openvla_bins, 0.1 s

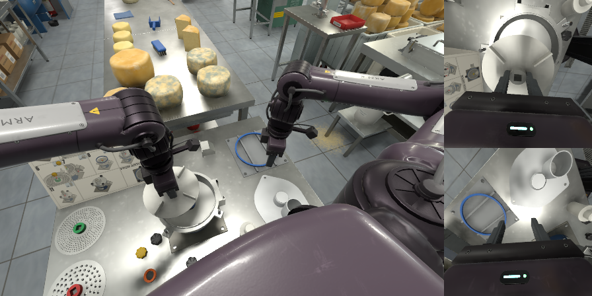R 163 26 653, 0 61 79, -21 78 -60, 56. L -144 112 540, 0 61 79, 39 73 -56, 35. Base. Camera 713, 0 -61 -79

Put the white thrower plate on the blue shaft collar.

128 128 128 128 128 128 130 138 129 128 128 128 131 0 128 128 128
